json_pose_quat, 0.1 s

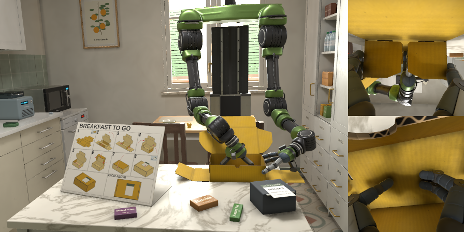R 520 17 863, 1 2 -100, -6 -100 -2, 48, tips 0 -33 130, 12 33 130, -12 32 130. L 511 125 906, -1 -88 -47, 100 -5 6, 126, tips 0 91 135, 12 -88 137, -12 -91 136. Base. Camera 1841 -29 1381, -97 -16 -18, -16 99 -4
{"right": {"position": [0.520, 0.017, 0.863], "rotation": [0.012, -0.999, 0.032, -0.002], "gripper": 0.048, "thumb": [0.000, -0.033, 0.130], "index": [0.012, 0.033, 0.130], "middle": [-0.012, 0.032, 0.130]}, "left": {"position": [0.511, 0.125, 0.906], "rotation": [0.374, 0.630, 0.580, -0.355], "gripper": 0.126, "thumb": [0.000, 0.091, 0.135], "index": [0.012, -0.088, 0.137], "middle": [-0.012, -0.091, 0.136]}, "base": [0.000, 0.000, 0.000]}

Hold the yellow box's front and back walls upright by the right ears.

{"right": {"position": [0.518, 0.016, 0.851], "rotation": [0.018, -0.999, 0.029, 0.001], "gripper": 0.051, "index": [0.012, 0.031, 0.133], "middle": [-0.012, 0.037, 0.135]}, "left": {"position": [0.512, 0.124, 0.905], "rotation": [0.371, 0.632, 0.579, -0.358], "thumb": [0.000, 0.089, 0.136], "index": [0.012, -0.086, 0.138], "middle": [-0.012, -0.087, 0.139]}}
